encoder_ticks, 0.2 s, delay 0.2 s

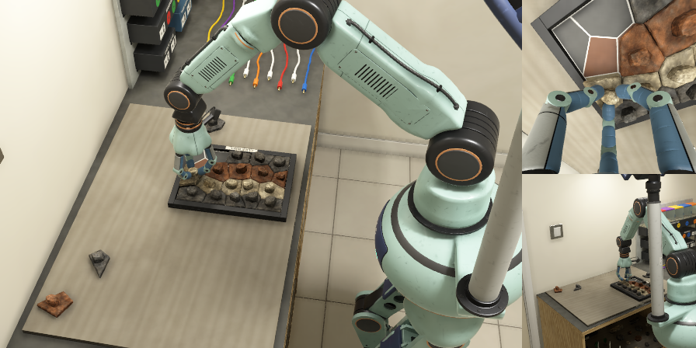R joints 10 46 91 -1 38 -132, 545 -107 57, 2 -3 -100, -55 84 -4, 19, tips 0 -16 146, 15 10 146, -16 9 146. Torso joints 315. Base. Camera 222 876 1145, 11 -67 -73, -99 -17 1
2165,2569,3080,2034,2476,541,19,0,-16,146,15,10,146,-16,9,146,315,0,0,2048

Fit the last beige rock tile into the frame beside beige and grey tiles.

2164,2579,3080,2034,2467,543,4,0,-4,140,1,3,139,1,-2,136,315,0,0,2048
